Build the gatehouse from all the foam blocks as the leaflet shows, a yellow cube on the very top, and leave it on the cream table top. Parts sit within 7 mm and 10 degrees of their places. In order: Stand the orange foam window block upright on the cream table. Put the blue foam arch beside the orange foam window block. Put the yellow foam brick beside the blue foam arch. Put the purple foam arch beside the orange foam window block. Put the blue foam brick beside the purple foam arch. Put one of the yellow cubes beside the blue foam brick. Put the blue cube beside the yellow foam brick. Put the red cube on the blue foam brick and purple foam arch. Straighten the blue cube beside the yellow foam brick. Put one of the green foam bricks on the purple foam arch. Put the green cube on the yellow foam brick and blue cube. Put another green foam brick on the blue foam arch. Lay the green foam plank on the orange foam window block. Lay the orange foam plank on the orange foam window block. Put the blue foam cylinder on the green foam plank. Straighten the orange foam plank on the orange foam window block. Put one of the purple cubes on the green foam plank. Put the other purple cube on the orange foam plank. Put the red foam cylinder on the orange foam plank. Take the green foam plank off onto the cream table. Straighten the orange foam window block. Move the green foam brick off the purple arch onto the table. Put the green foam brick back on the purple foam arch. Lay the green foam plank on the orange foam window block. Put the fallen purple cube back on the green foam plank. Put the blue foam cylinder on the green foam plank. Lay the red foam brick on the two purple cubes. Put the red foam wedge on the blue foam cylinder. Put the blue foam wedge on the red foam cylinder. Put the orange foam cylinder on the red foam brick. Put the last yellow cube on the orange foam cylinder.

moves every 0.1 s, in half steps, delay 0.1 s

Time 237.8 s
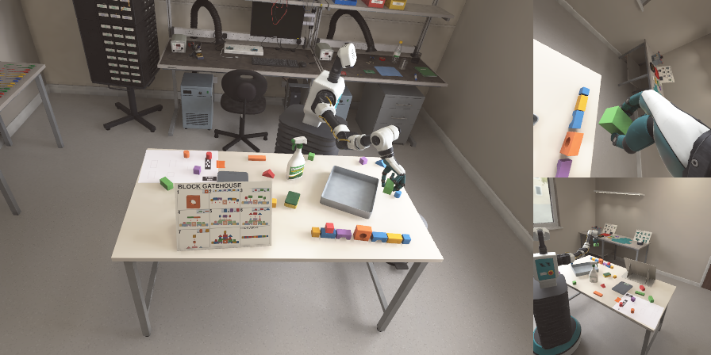C539 R654743540482594471585501448031t515523624i524568626m506568625r490543556l478542551e625740626

R452558489500542500500
R454560489500542500500
R454558489500542500500
R454560489498542501500
R452558489498542501500
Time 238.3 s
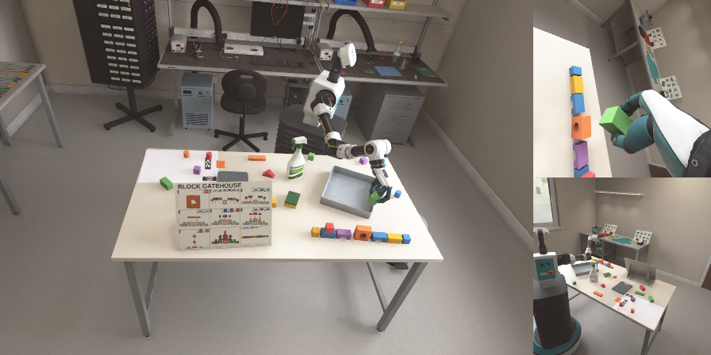C539 R644756537474594478565500424031t515523624i524568626m506568625r490543556l478542551e614752627

R454558489500542500500
R454556489500542500500
R454558489500542500500
R452560489498542501500
R452560487498542501500
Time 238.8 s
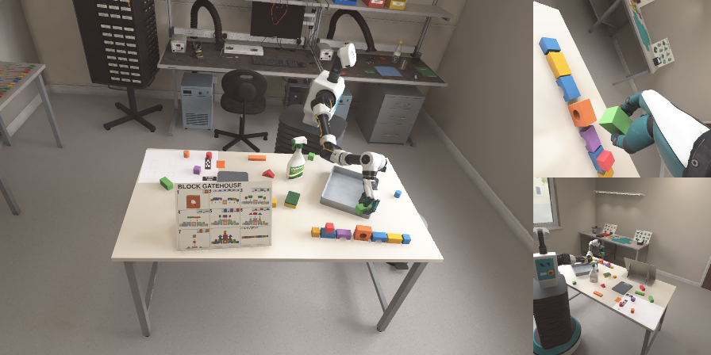C539 R633771534468594488535500406031t515523624i524568626m506568625r490543556l478542551e609758628

R454558489500542500500
R455556490500542500500
R458550491498538501500
R465542493498530501500
R474530495500522500500
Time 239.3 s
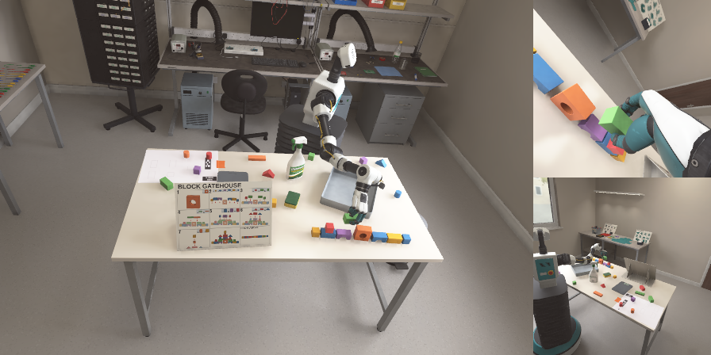C539 R622786530466594499502500400031t515523624i524568626m506568625r490543556l478542551e612760629

R485514500500514500500
R493502503
hold
hold
hold
R498516505
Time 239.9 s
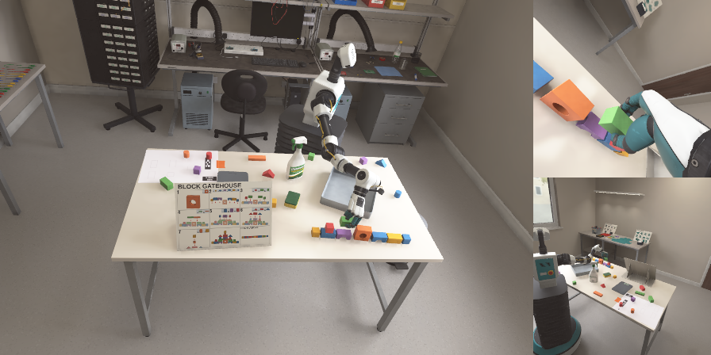C539 R621787530466594501497500400031t515523624i524568626m506568625r490543556l478542551e613759629

R496534506500502500500t500512498i499493498m500496499
R494546507
R495542504499502498500
R495534504499502498500
R498526505
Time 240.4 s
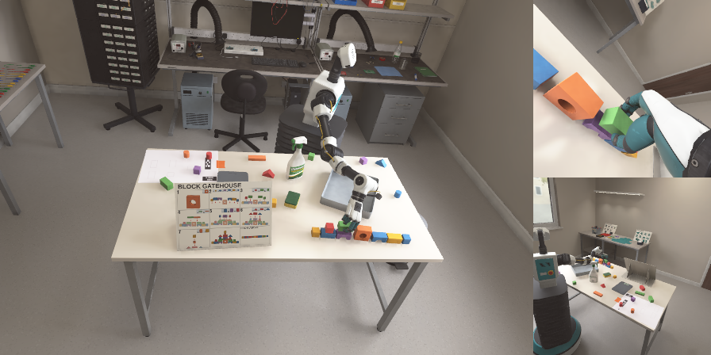C539 R620798530467594502496500400031t514523625i523568625m506569625r490543556l478542551e613763630

R498516505
R498512505
hold
hold
hold
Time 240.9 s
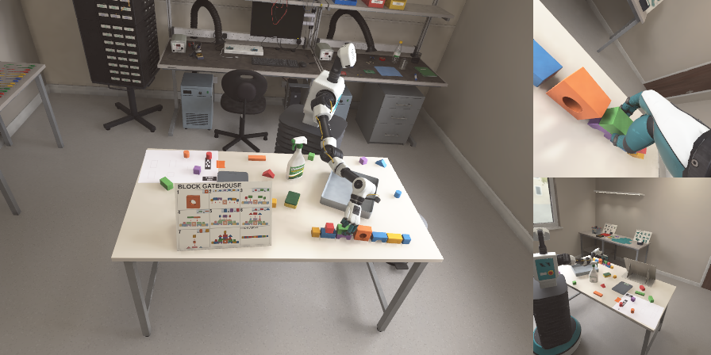C539 R620800530467594501496500400033t514521625i524568625m506569625r490543556l478542551e613764631

Rt501506499i500497499m500498499
Rt500499500i500499500m500499500
Rt500498500i500502500m500502500
Rt500496500i500504500m500504500
Rt500491500i500512500m500511500r500499502l500499501
Rt501492500m500509500r500497503l501497503
Rt501496500i500507500r500498506l500498505
Rr500499504l500499503
Rr500500503l500500502
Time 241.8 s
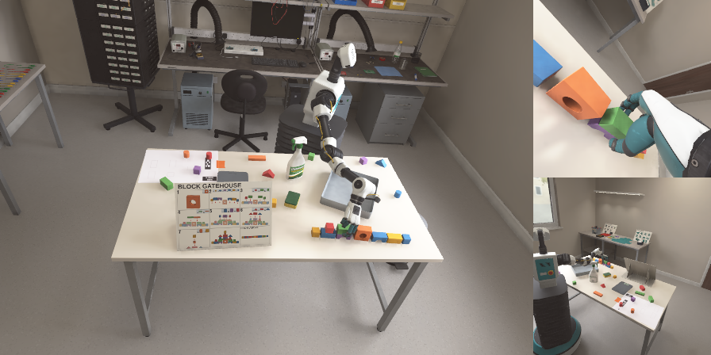C539 R620800530467594501496500400052t515513625i524580625m506579625r490540561l478539555e613764631

Rr500500502l500501503
R498486505r500500502
R498470505r500500502
R501448508497502499500r500500502l501500501
R505426511497504497500r500500502
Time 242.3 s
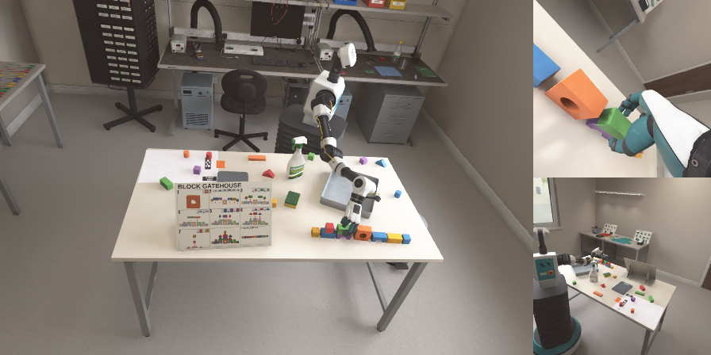C539 R621794530467594501495499400051t515513625i524580625m506580625r490540565l478540558e612763630

R513408521494506492500r500500502
R523392534491510489500l500499501
R532386545490512487500
R537386552490512487500
R538386551489514485500
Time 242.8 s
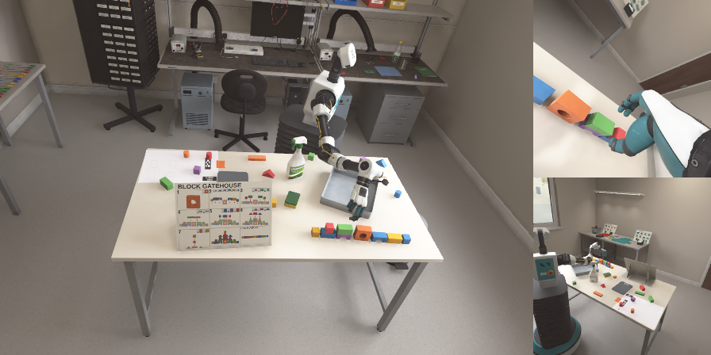C539 R627773537475597497487493401051t515513625i524580625m506580625r490540566l478539559e609761629

R540386551489514485500
R540388551489514485500
R541388552489512485500
R539388553489512485500
R538388551489514485500
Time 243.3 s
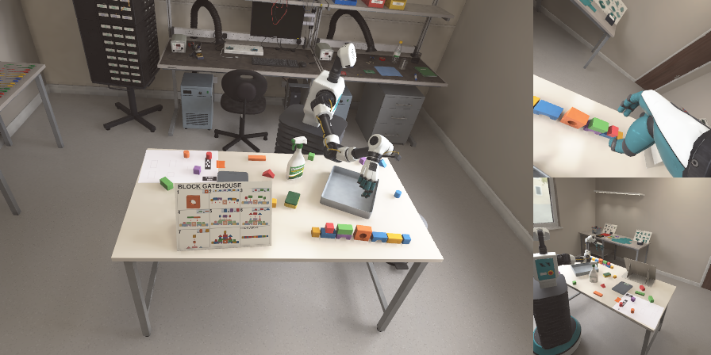C539 R637747548486598489476486404051t515513625i524580625m506580625r490540566l478539559e619756629

R536396546490512487500
R532410541491510489500
R521436530495508493500
R509466516
R500488506
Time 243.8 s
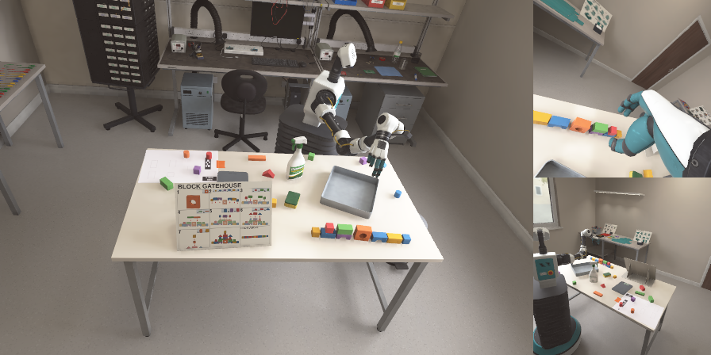C539 R644729556493599484467483407051t515513625i524580625m506580625r490540566l478539559e632748630

hold
hold
hold
B496501501
B490503503
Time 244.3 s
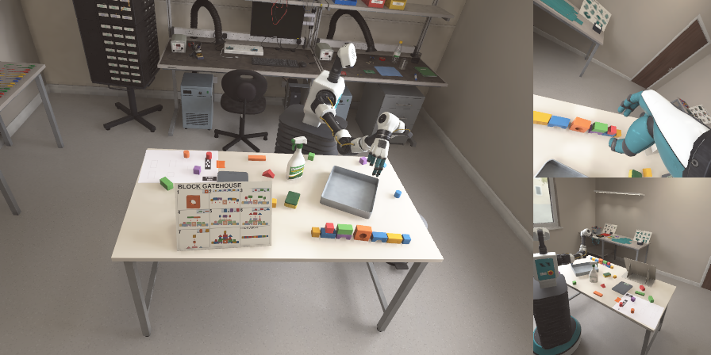C539 R644730556493599485467483407051t515513625i524580625m506580625r490540566l478539559e632747631

B482506505
R494492507 B474509507
B466511509
B459513511
B453515512
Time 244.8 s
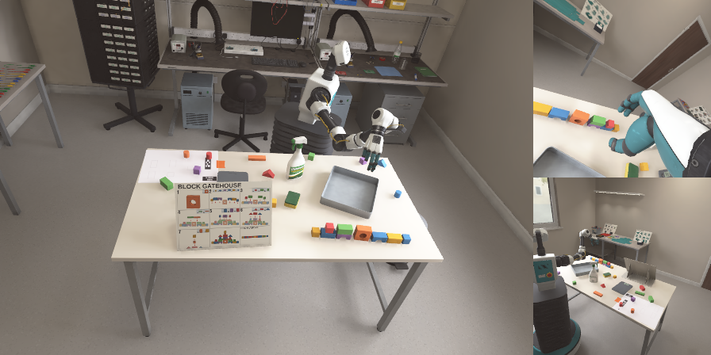C539 R637729570493599484470483406051t515513625i524580625m506580625r490540566l478539559e624747642

B448517513
B443519515
B439520517
B435521518
B431522518
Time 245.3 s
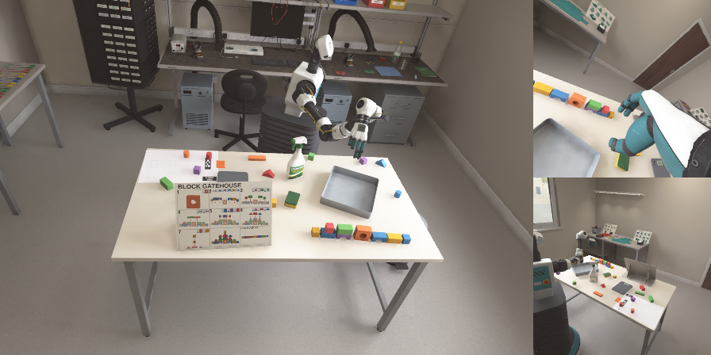C539 R626729592494599484475483405051t515513625i524580625m506580625r490540566l478539559e607747665

B431522518
B428522519
B429522519
B430522519
B431523518
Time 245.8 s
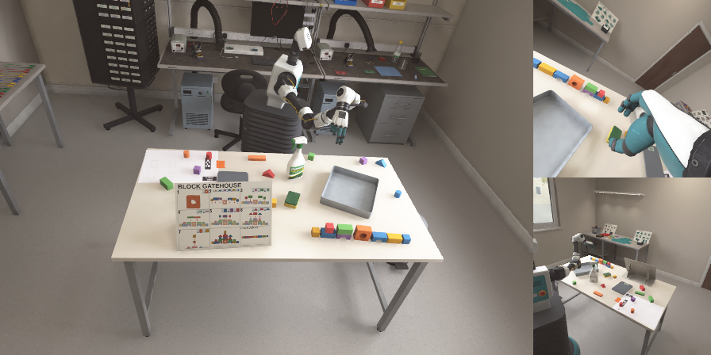C539 R606729622495599484482483403051t515513625i524580625m506580625r490540566l478539559e585747691

B434521517
B437520517
B441519516
B446518514
B453515513
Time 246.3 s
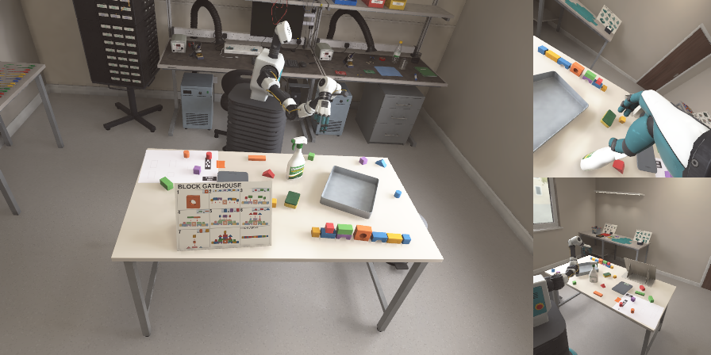C539 R590729644496599483487483402051t515513625i524580625m506580625r490540566l478539559e565747712

B459513511
B465511509
B472509507
B480507506
B488504504
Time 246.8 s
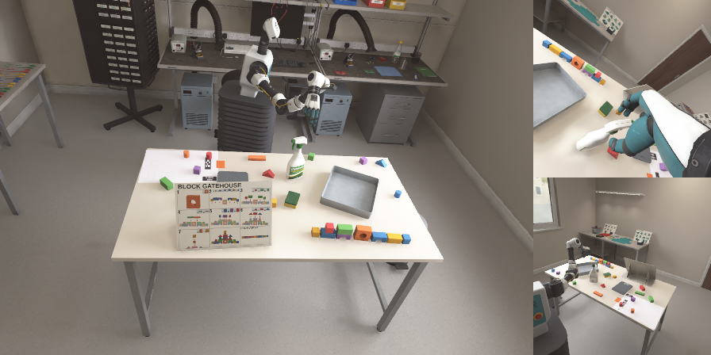C539 R581729655497599483490483402051t515513625i524580625m506580625r490540566l478539559e553747723

hold
hold
hold
hold
hold
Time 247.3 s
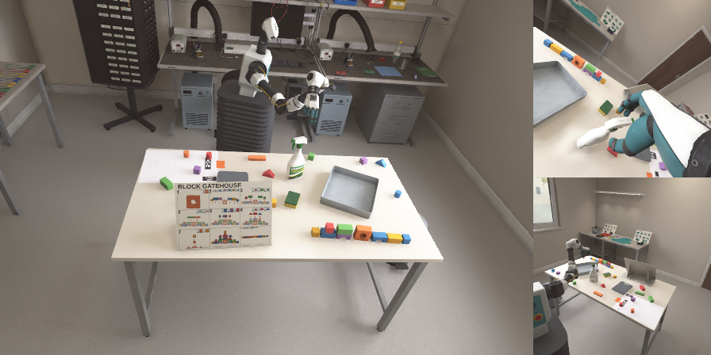C539 R582729654497599483491483402051t515513625i524580625m506580625r490540566l478539559e552747724

hold
hold
hold
R519492519498502498500
R540490539495504495500
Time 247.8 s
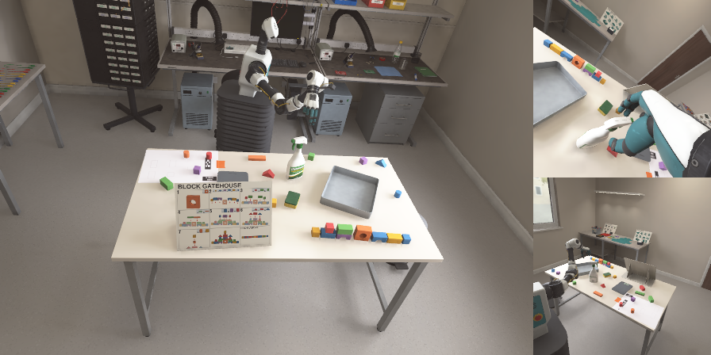C539 R582729655497598483490483402051t515513625i524580625m506580625r490540566l478539559e553747725

R561500560493506491500
R569518569490508489500
R560548568490510489500
R545572560490510489500
R525594549490510489500
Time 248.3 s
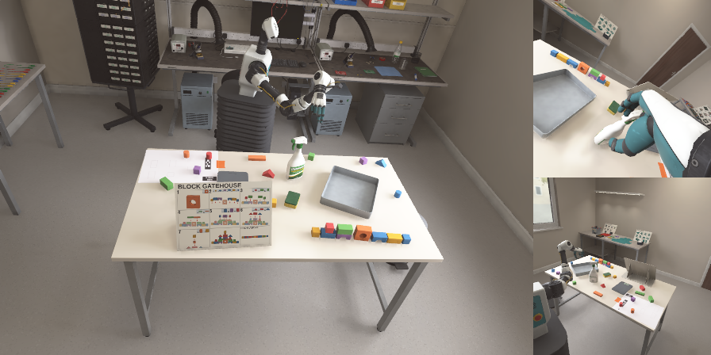C539 R598739670504597475481476405051t515513625i524580625m506580625r490540566l478539559e560758735

R510604541492510489500
R501608536494510487500
R499610535496510486500
R499608533496508486500
R498608531498508486500
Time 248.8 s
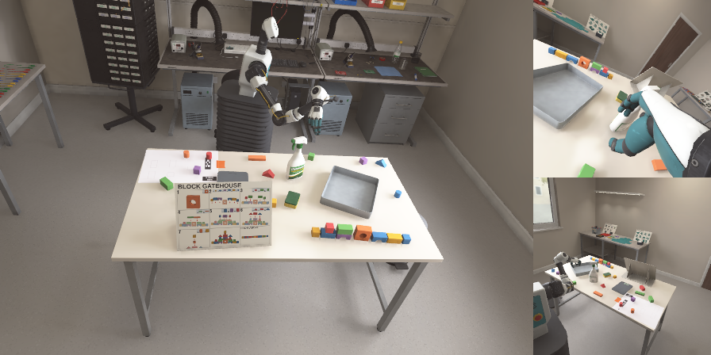C539 R599763677511595470472474408051t515513625i524580625m506580625r490540566l478539559e549780740

R498608531498508484500
R498608531498508484500
R498604531498508486500
R498594529500508486500
R497576523500506488500
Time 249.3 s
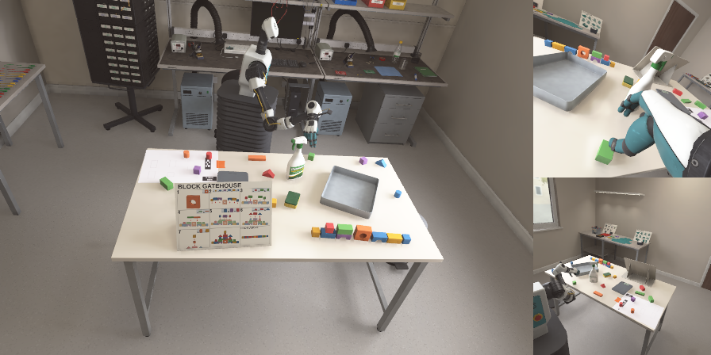C539 R599790684521592467462477411051t515513625i524580625m506580625r490540566l478539559e536794747

R498556516499504492500
R499528510499502496500
R499510506
hold
hold
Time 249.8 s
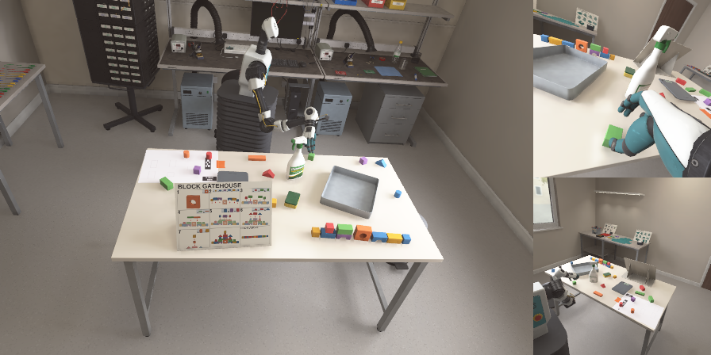C539 R599796686523591467460478411051t515513625i524580625m506580625r490540566l478539559e533798750

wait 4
R500496500
hold
hold
hold
R498518502
R498540502
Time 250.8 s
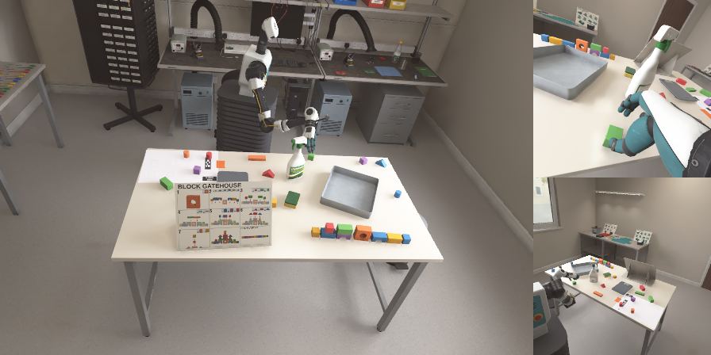C539 R599798685523591466460477411051t515513625i524580625m506580625r490540566l478539559e533798750

R498554502498500500500
R498546502
R498536502
R498524502
R498512502
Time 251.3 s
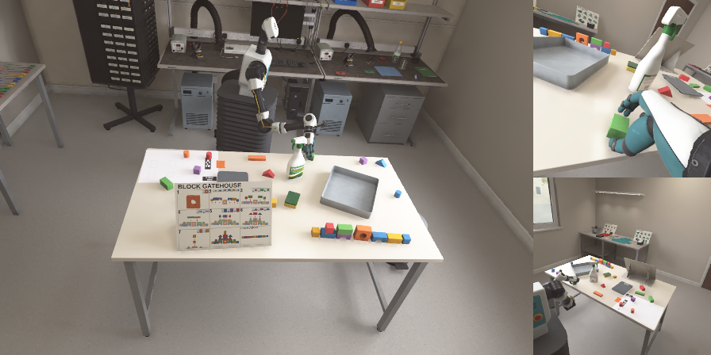C539 R599808685523591466460477411051t515513625i524580625m506580625r490540566l478539559e529801753

R498504502
hold
hold
Rt499505500i500495500m500496500
R498502500500502500500
Ri500495500m500496500
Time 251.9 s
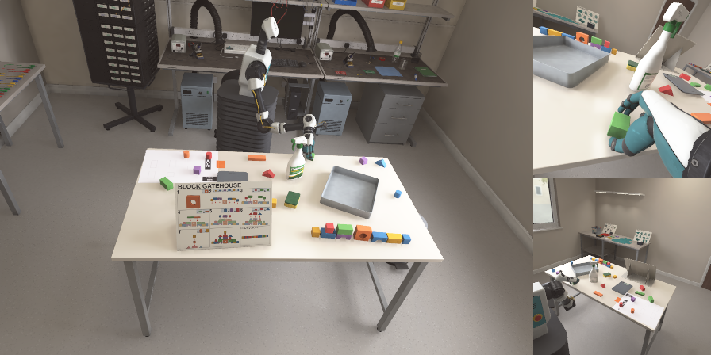C539 R599808686524591466460477411047t516516625i524578626m506578625r490540566l478539559e529801753

R498500500t499504500i500495500m500496501
Rt499504500i500495500m500496501
Rt499504500i500495500m500495500
Rt499504500i500494500m500494500
Rt499500500i500499500m500494500
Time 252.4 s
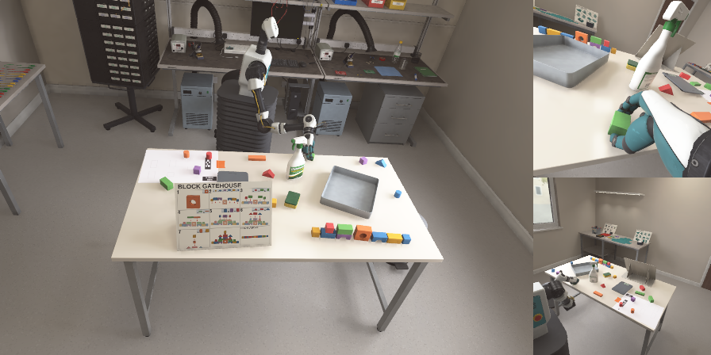C539 R599809685524591466459477412034t516521625i524570626m506571626r490540566l478539559e529801753

Rt499502499i500499499m500499499
Rt499507499i500497499m500498499r500500499l501500499
Rt499511498i499494499m500497498r500500497l501500497
Rt500513498m500495498
R498488502i499493499m500494498r500500497l501500497
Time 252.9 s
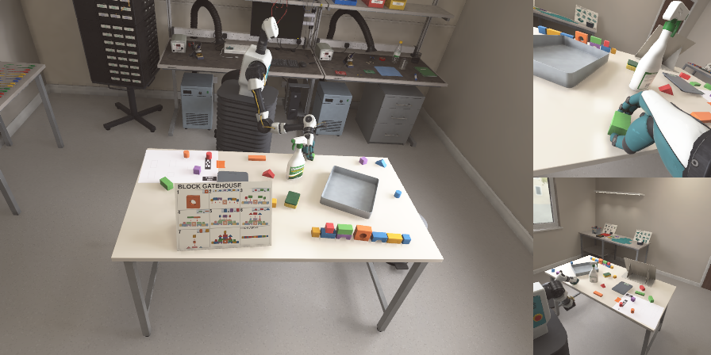C539 R599809685523591466459477412032t516522624i524569625m507570625r490540564l479539558e529801753

R498470502r500500497l501501497
R500444498500498500500t500510498i500494499m499495499r500500497
R497420492t500508498i500496499m499496499r500500497l500500498
R493402479500496500500r500500497l500500498
R491390463500494500500t500509498
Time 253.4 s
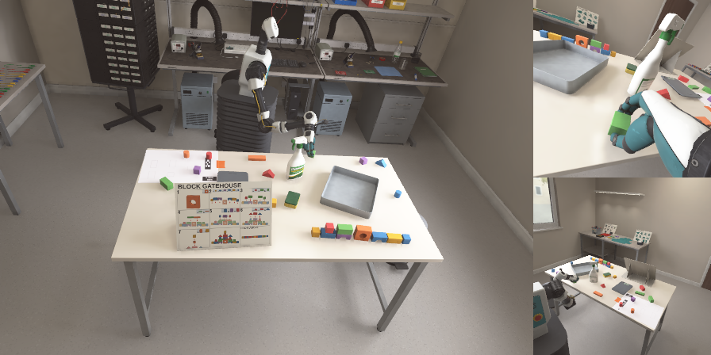C539 R599798684524591466460477411032t516522624i524569626m506569625r490540560l479540554e532797749

R489382449500492500500m500497499r500501498
R488380443500492500500l500501499
R487380441500492500500
R488382443500494500500t501509499r499501499
R488382443498494500500
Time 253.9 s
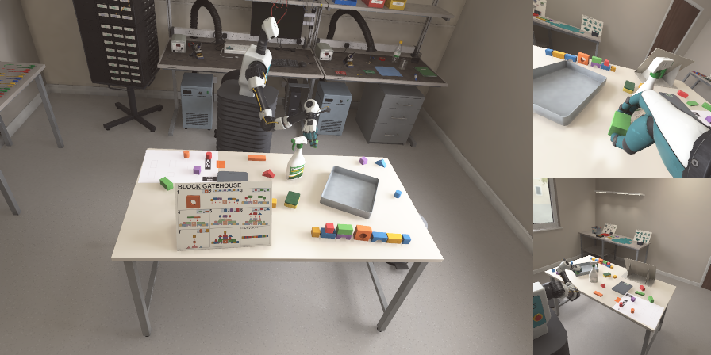C539 R597772671526591468466478409032t515522624i524569625m506569625r490540558l479541552e535782732

R486382443498492500500
R486382443500492500500r500502499l500501499
R486382443500492500500
R488390447500494500500
R489404455498494500500
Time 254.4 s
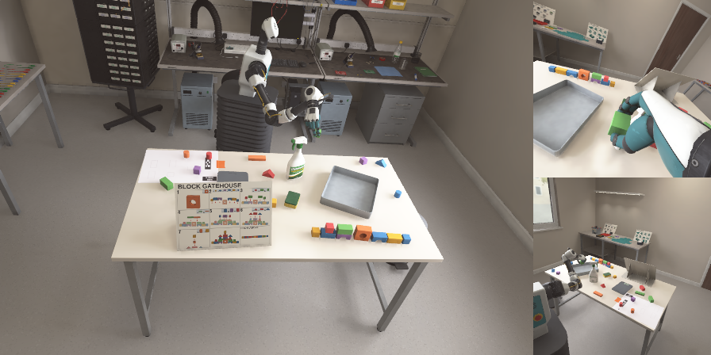C539 R594742656527592470472478407032t516522625i524569625m506569625r490543556l478542551e543764724

R493432469t501511498i499495499m500495499
R494464487t502512498i499494499
R498486498t501511498
Rt501509498i499495499m500497499
hold
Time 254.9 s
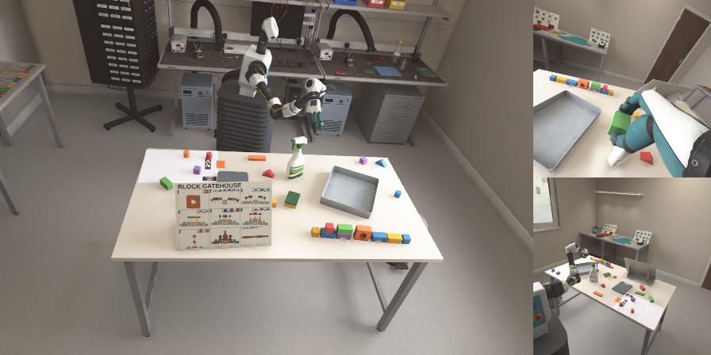C539 R593734652527591470473477406032t516522625i523569626m506569625r490543556l478542551e546757723

R498496502500500498500
hold
B501499500
B504497500
B509495500
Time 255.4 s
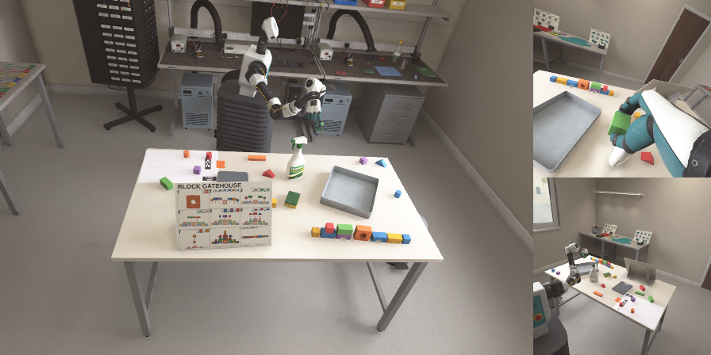C539 R593734651528591470473478406032t516522624i523569626m506569625r490543556l478542551e546757722

B515492500
B520489500
B524486500
B528483501
B532480501
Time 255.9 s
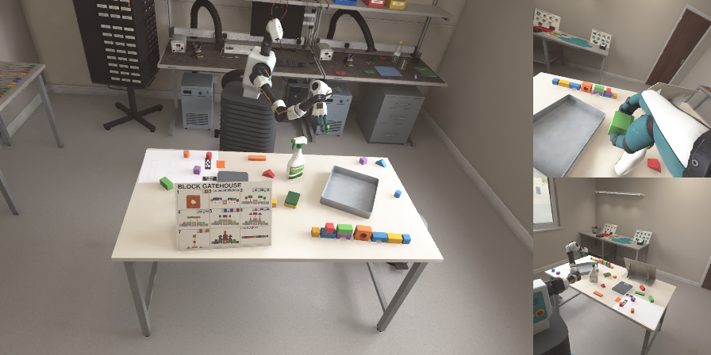C539 R604734642528591470473478406032t516522624i523569626m506569625r490543556l478542551e556757714

B536478500
B540477500
B543475501
B546473501
B548472501
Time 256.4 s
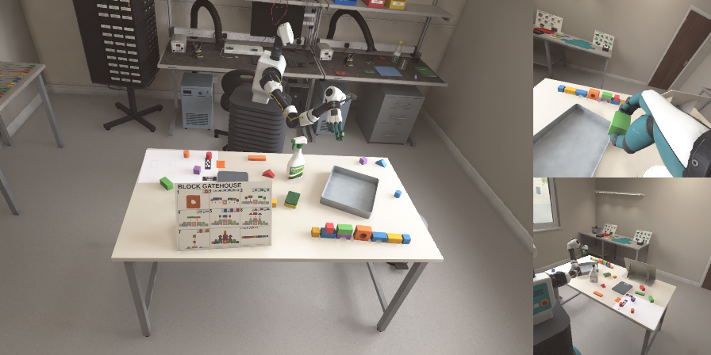C539 R621734626528591470474478406032t516522624i523569626m506569625r490543556l478542551e574757698

B550470500
B551469500
B552469501
B553469501
B552470501
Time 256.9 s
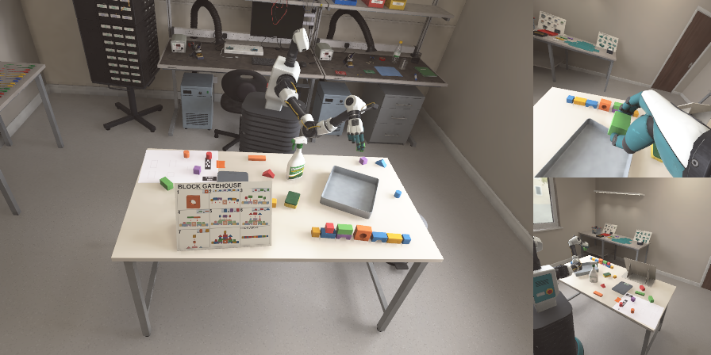C539 R647734603528591470474478406032t516522624i523569626m506569625r490543556l478542551e597757677

B552470501
B551470501
B549471500
B547472500
B544474500
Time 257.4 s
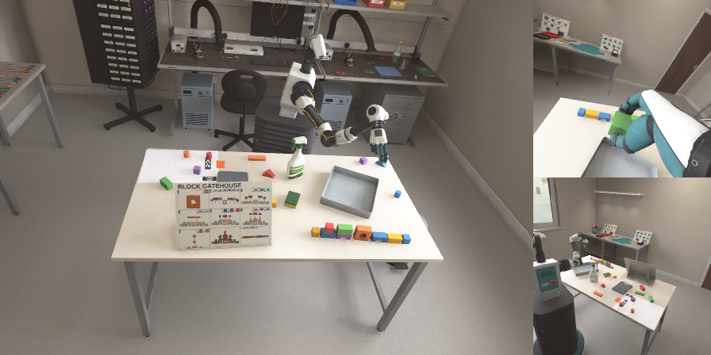C539 R667734585528591471474478406032t516522624i523569626m506569625r490543556l478542551e619757656

B542475501
B538477501
B535479501
B530482500
B526485500
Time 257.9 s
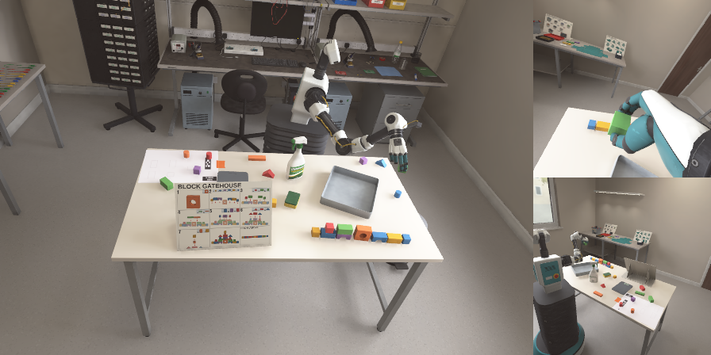C539 R684734570528591471474478406032t516522624i523569626m506569625r490543556l478542551e636757641

B522487500
B517490500
B512493500
B507496500
hold
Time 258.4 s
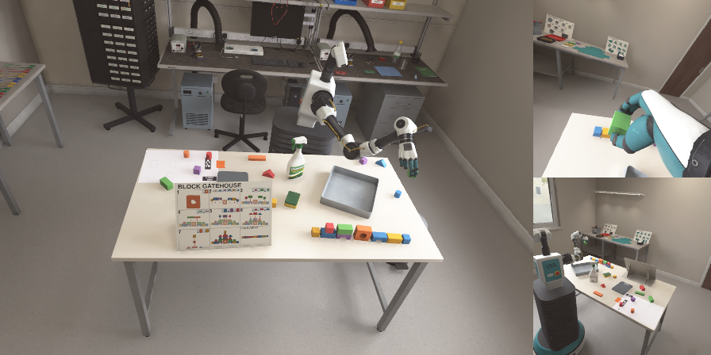C539 R691734564528591471474478406032t516522624i523569626m506569625r490543556l478542551e643757635

hold
hold
hold
hold
R496522486500498500500
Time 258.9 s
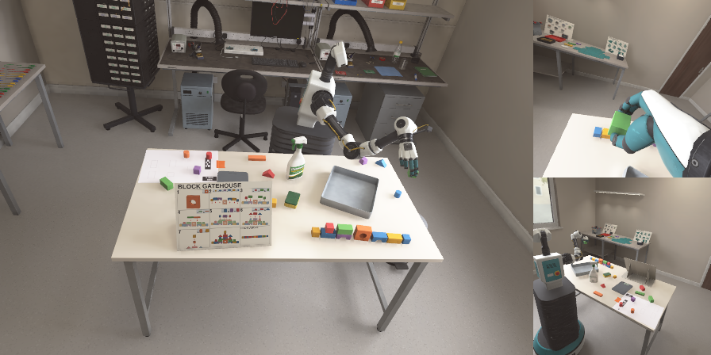C539 R691734564529591470474478406032t516522624i523569626m506569625r490543556l478542551e643757635

R490546473500496500500
R484574456500494500500
R485588446500494500500
R484598442500492500500t499509498
R484600442500492498500t500510498i500495499m500496499
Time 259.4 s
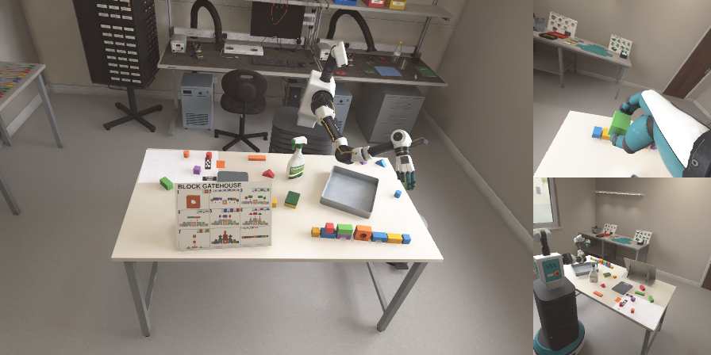C539 R688752553529591472479478405032t516522624i523569626m506569625r490543556l478542551e628763630

R484600442498492498500t500511498i500494499
R484600440498492498500t501512497m500495498
R484600440500492500500
R484600440500492500500
R484598444500494500500t501512498
